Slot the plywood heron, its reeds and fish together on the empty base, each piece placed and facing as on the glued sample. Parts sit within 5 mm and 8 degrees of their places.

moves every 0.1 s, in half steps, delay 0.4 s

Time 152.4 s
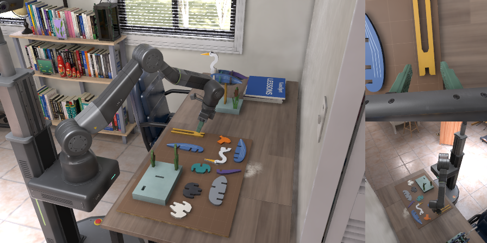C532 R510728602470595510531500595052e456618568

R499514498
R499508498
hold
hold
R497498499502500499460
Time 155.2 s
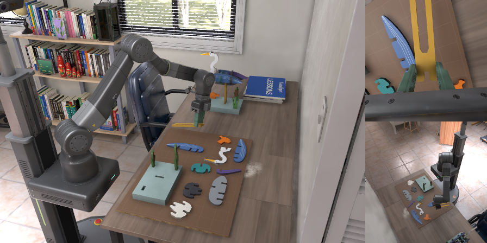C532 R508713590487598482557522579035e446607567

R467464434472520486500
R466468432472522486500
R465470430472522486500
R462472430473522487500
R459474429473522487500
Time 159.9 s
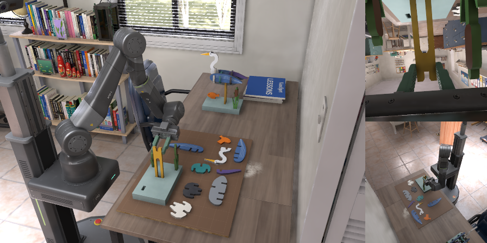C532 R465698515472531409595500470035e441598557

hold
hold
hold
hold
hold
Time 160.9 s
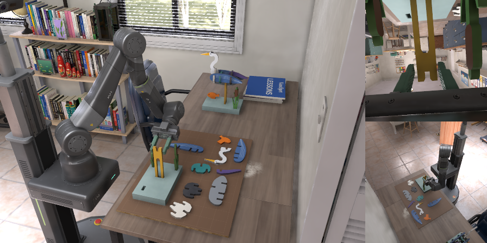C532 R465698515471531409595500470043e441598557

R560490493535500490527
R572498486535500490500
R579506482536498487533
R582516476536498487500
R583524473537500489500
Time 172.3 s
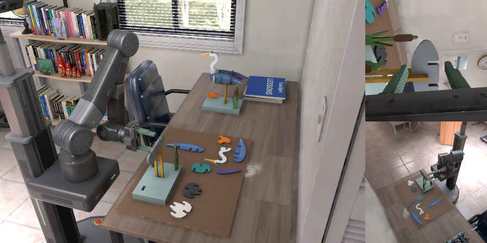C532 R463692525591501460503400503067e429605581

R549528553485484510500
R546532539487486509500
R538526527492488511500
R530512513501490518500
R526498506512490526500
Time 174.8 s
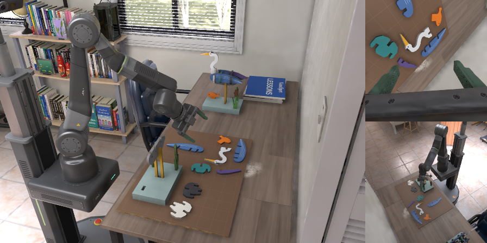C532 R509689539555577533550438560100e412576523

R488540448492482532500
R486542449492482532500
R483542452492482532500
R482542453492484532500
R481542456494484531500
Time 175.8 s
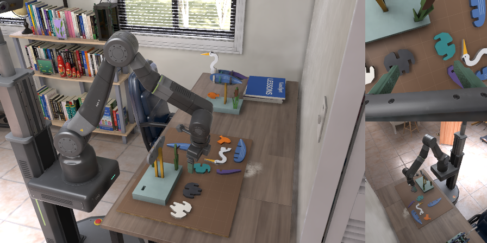C532 R504710511492595529548478585100e443591514

R485534481496482527500
R491530487497486520500
R494516494497492511500
R496504497
R497500499500500500500
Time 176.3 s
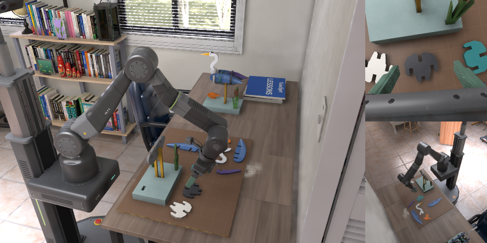C532 R499721501460589521537495593100e459604511

hold
R498502501
R498512501
R498526501
R498532501
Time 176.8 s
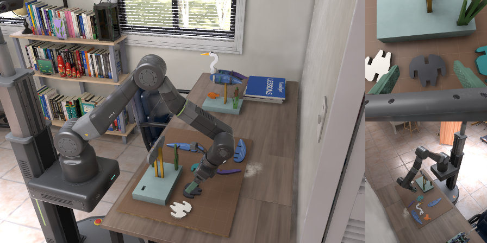C532 R498725500450585516531500595100e464610512

R498530501
R498526501
R498522501
R498514501
R497508499
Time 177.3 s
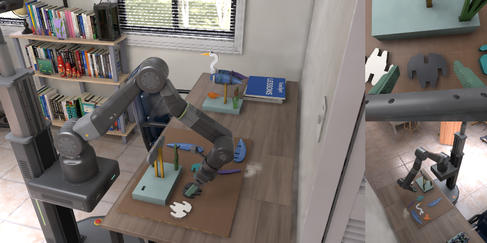C532 R498730500450585516531500595100e467613512

R497504499
hold
hold
R498498501500500500460
R498498501500500500460
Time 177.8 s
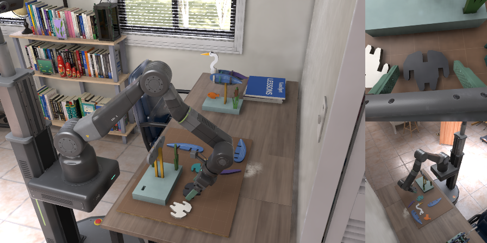C532 R498735500450585516531500595100e469616511

R500498500500500500460
hold
R497500499502500499460
R497500499502500499490
R497500499500500500490
R497500499500500500490
hold
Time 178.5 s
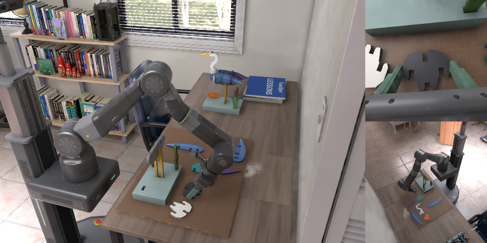C532 R498736500450585516531500595083e469616511

hold
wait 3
R498482501503496496500
R498466501504492491500
R499452503508486482500
R500446504512482475500
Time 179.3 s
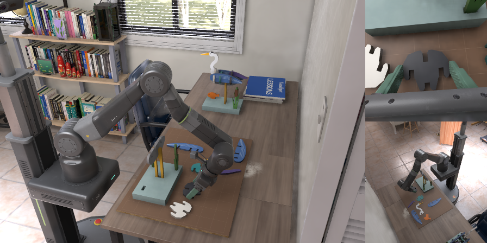C532 R498735500450585517531500595083e469616511

R499440507514480472500
R496438509514478472500
R493436508514478472500
R491436509515478474500
R490438510515478474500
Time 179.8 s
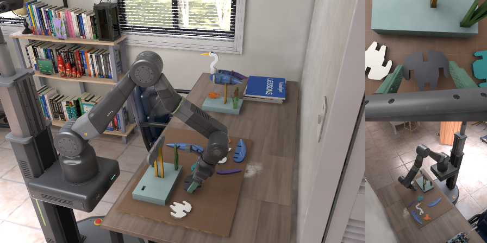C532 R498725501461590518519489598083e462607512

R488440511514478472500
R484444513514478472500
R482448512514478472500
R479450511515480474500
R477452512515480474500
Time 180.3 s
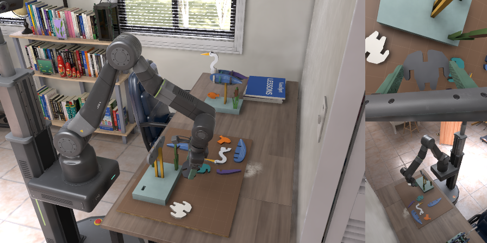C532 R496708503481595525493474596083e444592512

R475454513514478472500
R474458514514478472500
R471460513514478472500
R471462513514478472500
R469462514514478472500
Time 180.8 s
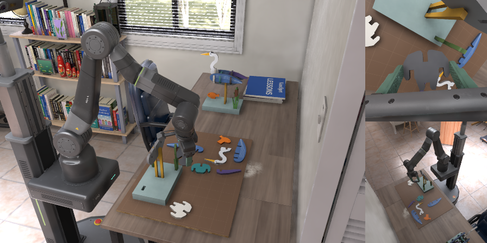C532 R491695507499593536467466588083e426581512

R468464517515478474500
R468466517517478473500
R468468517516478471500
R467470518514478472500
R466470521514478472500
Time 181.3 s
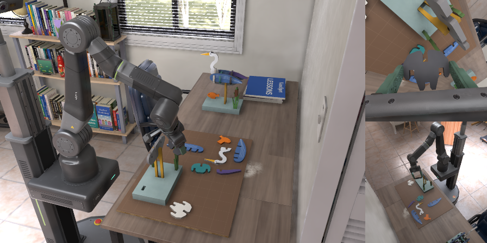C532 R484685511515586549441468574083e410576512

R468474520514478472500
R468480520515478474500
R469488519515478474500
R471496518514478472500
R475510516514478472500
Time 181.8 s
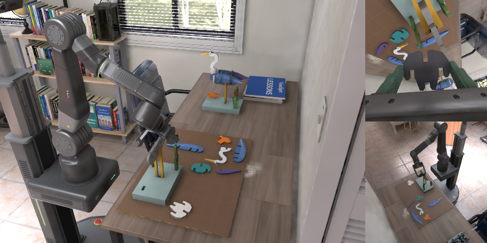C532 R475676516525572564420478556083e399573513

R481524515514480475500
R489532508510484481500
R494530506506490490500
R498518501
R498506501499500498500
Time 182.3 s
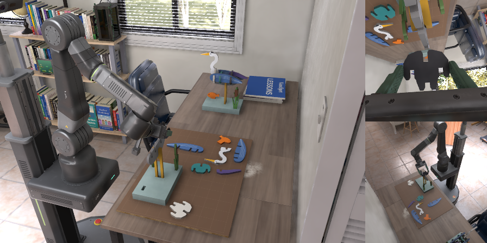C532 R468676520527556578407494536083e398573511

R498500501499500498500
hold
hold
R501502502496500502500
R501506502494500501500
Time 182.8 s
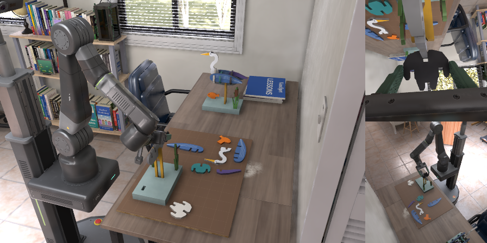C532 R467681521526551582405500530083e406575506

R501508502
R499510503
R499510503
R498510501
R498512501
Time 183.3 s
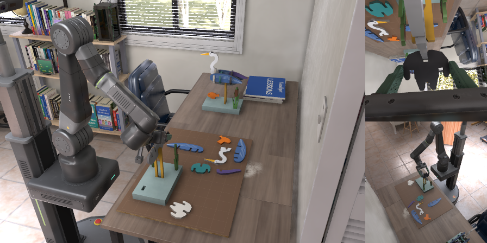C532 R467682521525553581405500530083e406575507

R500512500
R500510500
R500510500
R498510501
R499510503
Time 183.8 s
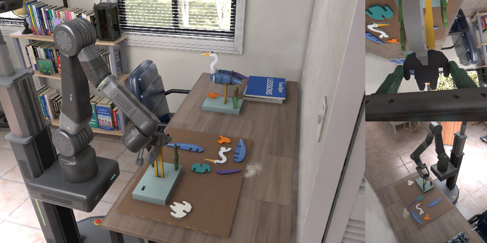C532 R467685522526553581405500530083e408576506

R498508501
R498508501
hold
hold
hold
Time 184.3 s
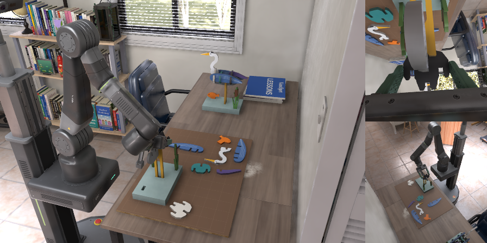C532 R467688522526553581405500530083e411577504

hold
hold
R501500502
hold
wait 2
R498498501500500500510
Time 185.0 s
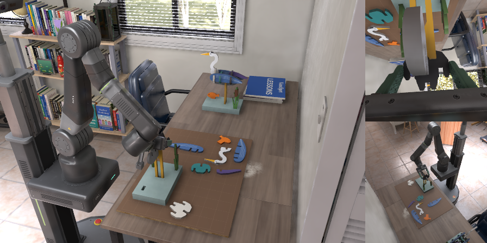C532 R467689522526553581405500530083e412577504

R498498501500500500508
hold
hold
hold
hold
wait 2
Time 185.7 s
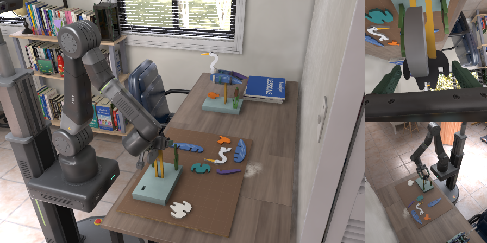C532 R467689522525553581405500530093e412577504

hold
R494490485
R491480471
R499472469497500495500
R513468473494502489503
R539458475491500484500
R565452476487496480507
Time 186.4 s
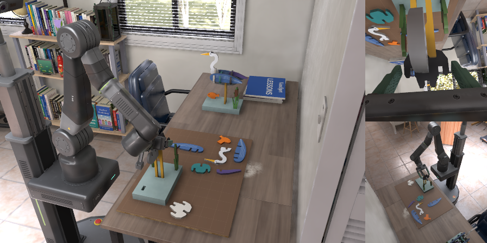C532 R467687520526553581405500530091e412577504

R580460484482490480500
R583478494480488484500
R582504505481486490500
R580526518484488495500
R576548527487490500500
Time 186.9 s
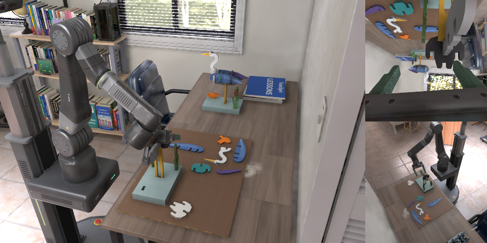C532 R477677513531556577405515528098e406575505

R568562534488492507503
R557576538490496510500
R546582539492500511500
R534588541494502515500
R523588542494504514500
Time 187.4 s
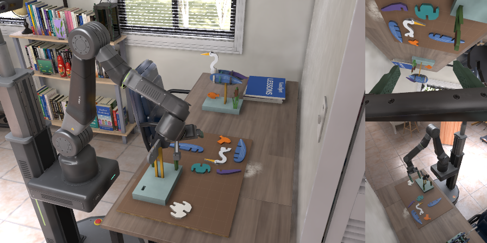C532 R498683516525566570404523513098e419579506

R513586541494504515500
R506578536496506514500
R502570529496506514500
R499560523497506511500
R497548515498502508500
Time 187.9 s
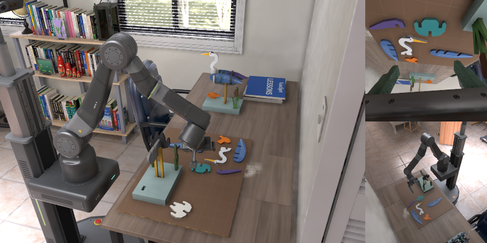C532 R509706527516573566401511512101e441590508

R496536509
R496520505501500502500
hold
R497498499500500500500
hold
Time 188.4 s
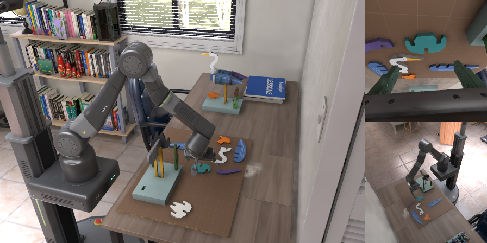C532 R509723534510577563401501515101e453599512

R498500501
R499512498
R499526498
R499532498
R497530499498500501500
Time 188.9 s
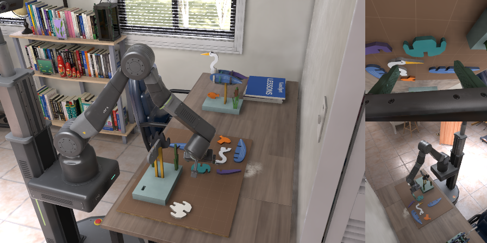C532 R509725534510576564401500515101e455600512

R497526499
R497520499
R497514499
R497508499
R498504501
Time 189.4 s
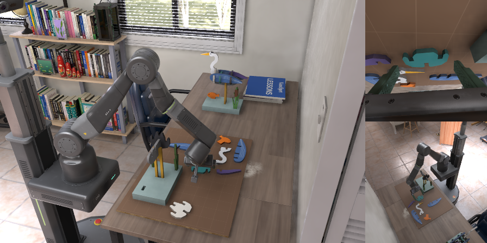C532 R509732534509577563401500515101e459604511

hold
hold
R499498498500500500460
R499498498500500500460
R497498499500500500460
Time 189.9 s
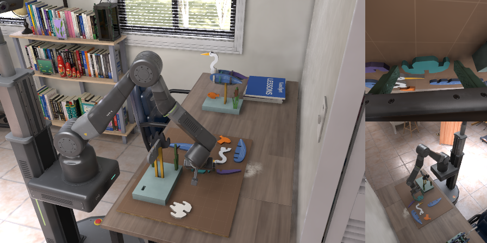C532 R509735534509577563401500515101e461607511

R498498501
R498498501502500499460
R500498500502500499490
R499498498500500500490
R497498499499500498490
hold
R498498501500500500500
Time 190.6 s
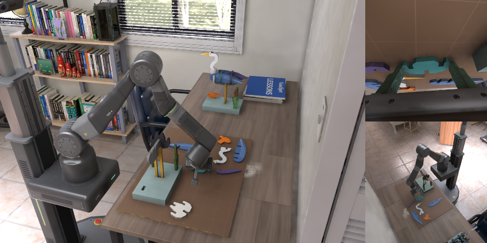C532 R509735534509577563401500515083e461607511

hold
hold
hold
R499480498
R499460498499500498500
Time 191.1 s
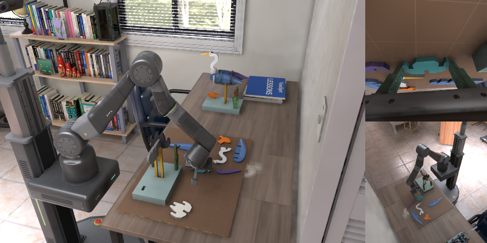C532 R509735534510577563401500515083e461607511

R495440496494498501500
R490426494488498504500
R486410491482498510500
R483402489477498512500
R477400487473500510500
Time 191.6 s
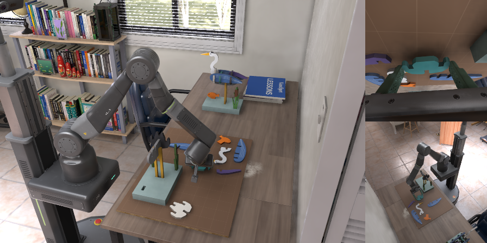C532 R509730534510577563401500515083e459604511

R471402488471502509500
R464404488468502508500
R457408487468504508500
R449412486467506506500
R448418487464506506500
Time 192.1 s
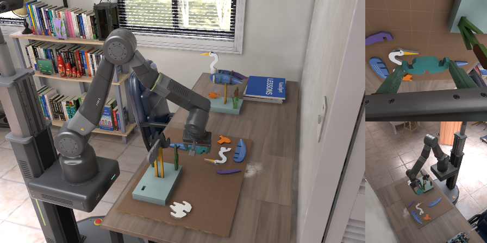C532 R505705531503589546401495515083e440589517

R447424486463506504500
R444432485465506503500
R446440484464508501500
R447450481463508499500
R447460478464506501500
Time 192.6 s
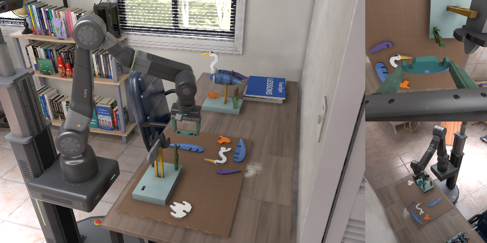C532 R493681527499599516402495521083e416577523

R451468476466506500500
R454478475464508501500
R457488471465508503500
R463500470464506506500
R468508470465506507500
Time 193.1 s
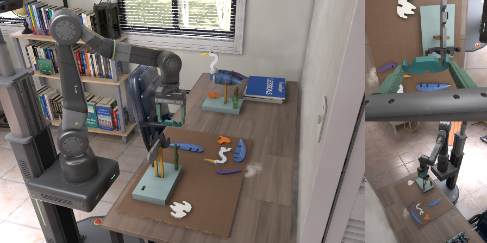C532 R478667522498599483404503528083e397573523

R470516471465506510500
R474524473465504512500
R480532476466500514500
R482536480468500517500
R487540484473500517500
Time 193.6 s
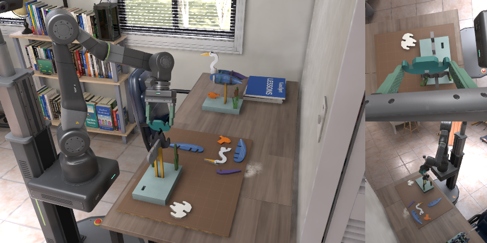C532 R468666515493588453406509532083e393572524

R489544488478500519500
R493540492487500514500
R495532496494500510500
R496518497
hold
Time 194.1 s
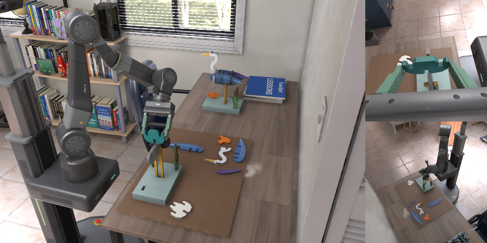C532 R464676509481568430405505530083e406575531

hold
hold
hold
R500500500
R500502500502500499500
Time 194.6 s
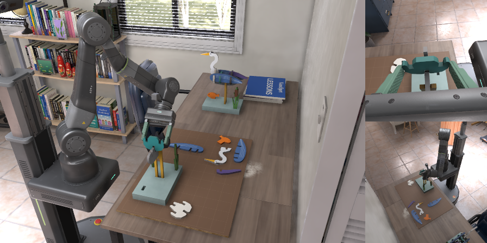C532 R463681509477564427405500530083e415578536

R499504498504500500500
R499506498
R499510498
R499512498
R499510498
R499510498
R497510499
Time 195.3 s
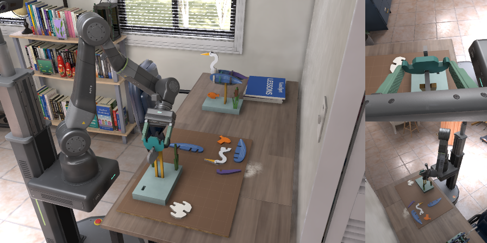C532 R463682509477565428405500530083e415578535

R497512499
R499512498
R499510498
R499508498
R498508501
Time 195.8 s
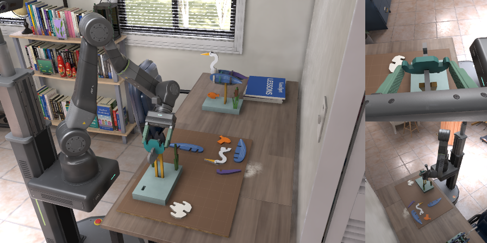C532 R463685508477565428405500530083e417579537

R500508500
hold
R499502498
hold
hold
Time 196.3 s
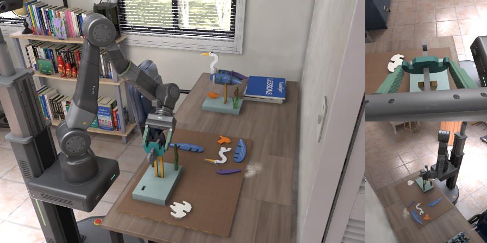C532 R463688508477565428405500530083e419580538

hold
hold
hold
R498500496
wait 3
R500500500500500500510
R500500500500500500508
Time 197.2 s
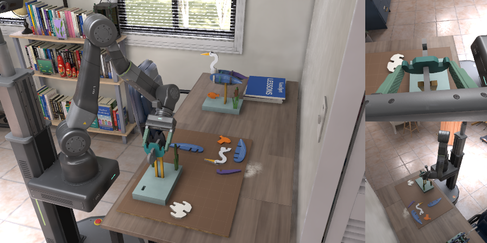C532 R463689508477565428405500530083e420580538

hold
R497500499
hold
hold
R499498498
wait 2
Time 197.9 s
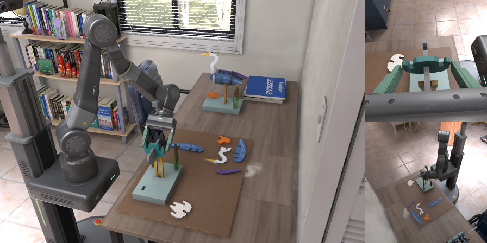C532 R463689508477565428405499530091e420580538

R502486512
R508472527
R510456540
R510448540501502497500
R507450526502512495500
R504458507502522492503
R502468492504530486500
